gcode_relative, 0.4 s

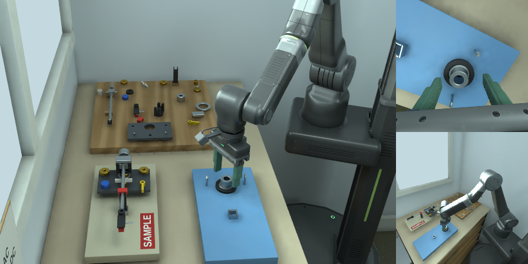R 306 477 67, 0 -1 -100, 76 -65 1, 68. Base. Camera 162 1512 888, 18 -81 -55, -97 -24 4

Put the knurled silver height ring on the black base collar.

G91 G1 X33.5 Y-83.4 Z21.0 A0.0 B0.0 C0.5 S65.2
